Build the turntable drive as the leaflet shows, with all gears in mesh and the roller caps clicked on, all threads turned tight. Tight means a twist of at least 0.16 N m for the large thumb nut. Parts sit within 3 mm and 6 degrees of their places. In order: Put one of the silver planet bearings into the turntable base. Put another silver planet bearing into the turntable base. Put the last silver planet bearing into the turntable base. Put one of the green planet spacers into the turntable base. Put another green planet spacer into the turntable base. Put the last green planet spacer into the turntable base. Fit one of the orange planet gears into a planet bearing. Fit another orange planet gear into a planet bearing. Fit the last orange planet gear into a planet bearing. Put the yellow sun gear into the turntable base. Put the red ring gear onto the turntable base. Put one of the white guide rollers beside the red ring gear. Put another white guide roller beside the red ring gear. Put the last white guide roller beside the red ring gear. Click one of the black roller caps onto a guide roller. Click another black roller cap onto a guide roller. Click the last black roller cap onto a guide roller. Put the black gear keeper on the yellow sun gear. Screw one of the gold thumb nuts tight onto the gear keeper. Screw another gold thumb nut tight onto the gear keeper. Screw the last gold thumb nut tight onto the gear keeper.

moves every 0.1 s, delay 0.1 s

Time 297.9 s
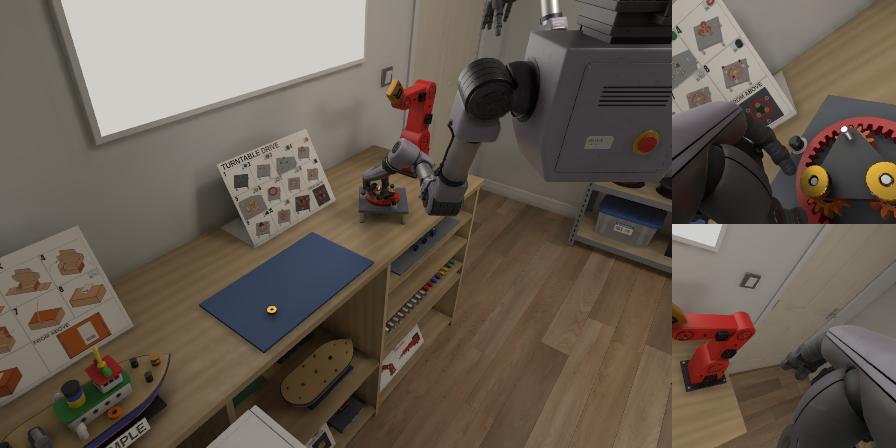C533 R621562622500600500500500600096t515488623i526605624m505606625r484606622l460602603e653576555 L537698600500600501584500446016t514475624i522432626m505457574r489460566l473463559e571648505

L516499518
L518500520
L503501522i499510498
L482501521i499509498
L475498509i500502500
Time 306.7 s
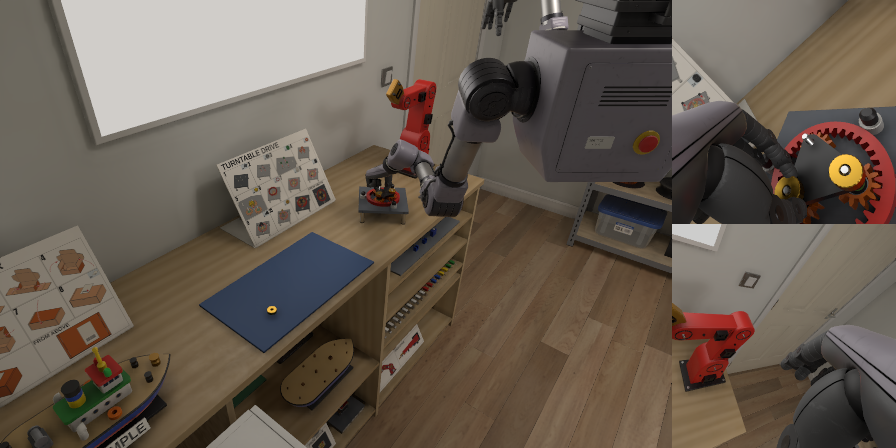C533 R622562622500600500500500600096t515488623i526605624m505606625r484606622l460602603e653576555 L540698606500600500565500424008t517470624i522438625m505457565r488459557l473461552e570648506

L497499499500507500500t501471488i498528487r500499499l500499499
L499500500500498501500m500499499r500498499l500499499
Lt500471488
hold
hold
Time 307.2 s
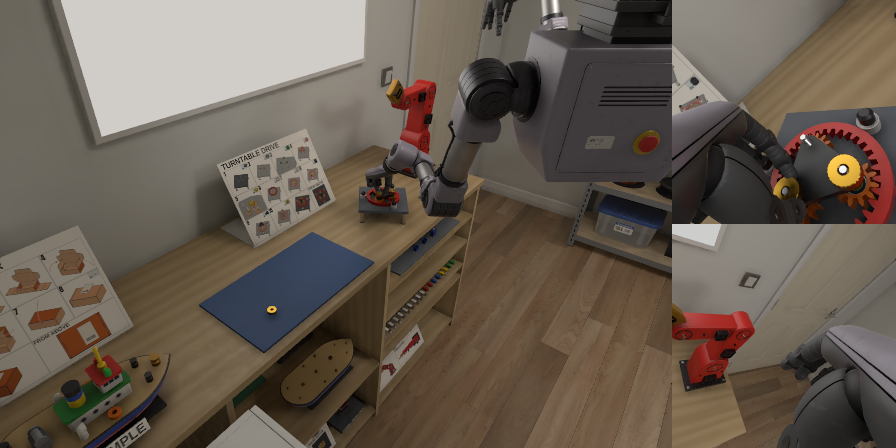C533 R622562622500600500500500600096t515488623i526605624m505606625r484606622l460602603e653576555 L540699606500600501564501423008t516470624i522438625m505455563r488457555l472460551e570648506

L498500499
L499500500500500500500
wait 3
Lt501480493i499519492
Lt500494498i500506498
Lt500501500i500499500
hold
hold
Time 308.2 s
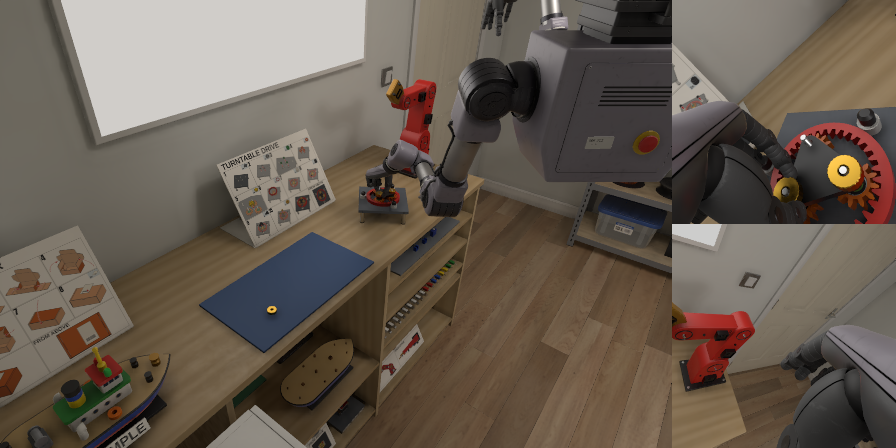C533 R622562622500600500500500600096t515488623i526605624m505606625r484606622l460602603e653576555 L540698606500600501564501423011t516472624i522437625m505455563r488457555l472460551e570648506

Lt500499500i500499500
Lt500502500i500497500
Lt500503499i501496500
Li500498500
Lt500502500m500500501r500501501l500500501
L500498500m500501505r500502505l500501504
